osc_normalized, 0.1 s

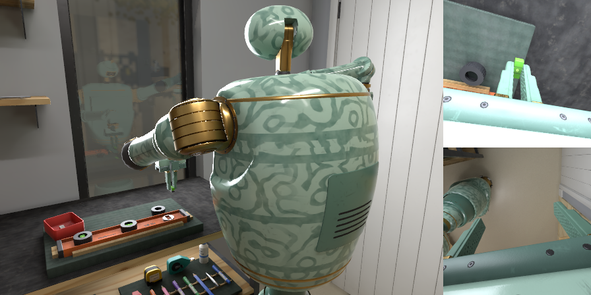R 176 -576 349, 0 0 -100, 0 -100 0, 110. L 556 70 104, 1 0 -100, -2 -100 0, 12. Base. Camera -458 536 500, 80 -56 -21, -57 -82 0

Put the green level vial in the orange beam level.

[0.000, 0.000, 0.000, 0.000, 0.000, 0.000, -1.00, -0.118, 0.069, 0.004, 0.000, 0.000, 0.000, 0.84, 0.000, 0.000, 0.000]
